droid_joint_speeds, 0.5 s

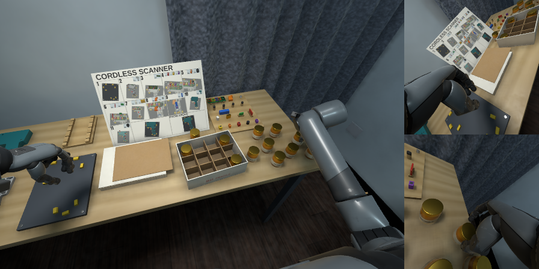R joints 2 36 8 97 13 -75 40, 530 -538 56, -1 -1 -100, 76 -66 0, 32, tips 17 13 123, 27 80 125, 6 43 75, -13 40 66. L joints 31 114 -50 137 83 -27 18, 466 305 164, -2 1 -100, -87 50 2, 20, tips 16 -29 123, 25 -65 125, 6 -65 125, -13 -40 67. Torso joints 658. Base. Camera 127 -18 611, 66 -15 -74, -22 -97 0

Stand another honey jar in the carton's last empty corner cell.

[0.00, 0.00, 0.00, -0.01, 0.00, 0.01, 0.00, 0.76, 0.000, 0.010, 0.000, 0.001, -0.013, 0.000, 0.000, 0.000, 0.000, 0.000, 0.000, 0.000, 0.00, 0.00, 0.00, 0.00, 0.00, 0.00, 0.00, 0.79, 0.000, 0.000, 0.000, 0.000, 0.000, 0.000, 0.000, 0.000, 0.000, 0.000, 0.000, 0.000, 0.000, 0.000, 0.000, 0.000]
